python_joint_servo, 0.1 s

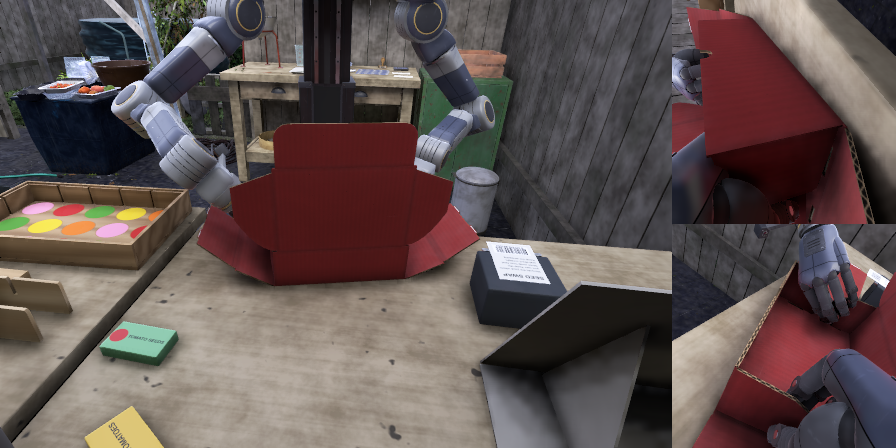R joints 49 53 -89 77 95 -74 -66, 420 -118 27, -19 5 -98, 0 100 6, 0, tips 15 42 124, 20 54 125, 4 55 126, -12 48 122, -27 50 109. L joints 95 36 -128 106 38 -25 -78, 445 113 26, 78 6 -62, -5 100 4, 0, tips 14 -42 124, 19 -55 125, 5 -53 125, -12 -51 120, -27 -50 109. Torso joints 588. Base. Camera 1078 -40 445, -87 6 -49, 5 100 2
right.servo_j([0.860, 0.920, -1.551, 1.341, 1.650, -1.289, -1.150])
right.gripper.move(0.000)
right.move_thumb(0.015, 0.042, 0.124)
right.move_index(0.020, 0.054, 0.125)
right.move_middle(0.004, 0.055, 0.126)
right.move_ring(-0.012, 0.048, 0.122)
right.move_little(-0.027, 0.050, 0.109)
left.servo_j([1.656, 0.628, -2.233, 1.847, 0.666, -0.430, -1.368])
left.gripper.move(0.000)
left.move_thumb(0.014, -0.042, 0.124)
left.move_index(0.019, -0.055, 0.125)
left.move_middle(0.005, -0.053, 0.125)
left.move_ring(-0.012, -0.051, 0.120)
left.move_little(-0.027, -0.050, 0.109)
torso.move(0.588)
base.move(0.000, 0.000, 0.000)

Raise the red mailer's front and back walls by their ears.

right.servo_j([0.871, 0.920, -1.552, 1.357, 1.644, -1.288, -1.149])
right.move_thumb(0.014, 0.041, 0.124)
right.move_index(0.018, 0.054, 0.125)
right.move_middle(0.004, 0.056, 0.126)
right.move_ring(-0.012, 0.050, 0.122)
right.move_little(-0.027, 0.051, 0.109)
left.servo_j([1.651, 0.636, -2.240, 1.830, 0.683, -0.409, -1.372])
left.move_thumb(0.020, -0.077, 0.104)
left.move_index(0.019, -0.038, 0.118)
left.move_middle(0.005, -0.042, 0.119)
left.move_ring(-0.012, -0.049, 0.119)
left.move_little(-0.026, -0.049, 0.109)
